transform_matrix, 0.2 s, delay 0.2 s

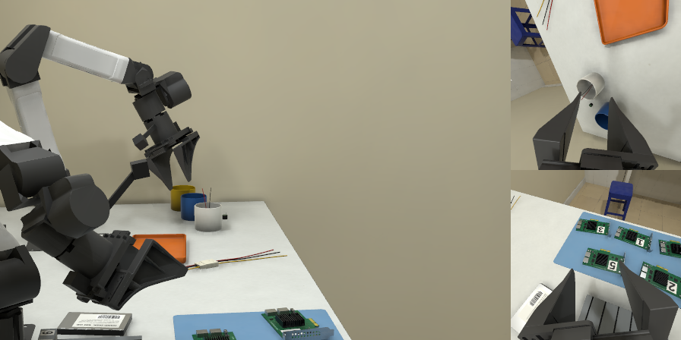R 290 -330 123, 74 23 -63, 44 -88 20, 75. L 335 329 108, 46 -11 -88, -76 46 -46, 48. Camera 261 -1464 478, 13 97 -19, 99 -13 1
right matrix: 0.508 0.438 0.742 0.290 0.422 -0.877 0.229 -0.330 0.751 0.197 -0.631 0.123; gripper: 0.075
left matrix: -0.456 -0.760 0.463 0.335 -0.880 0.462 -0.109 0.329 -0.131 -0.458 -0.879 0.108; gripper: 0.048

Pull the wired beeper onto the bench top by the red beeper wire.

left matrix: -0.570 -0.641 0.515 0.347 -0.739 0.673 0.020 0.327 -0.359 -0.369 -0.857 0.112
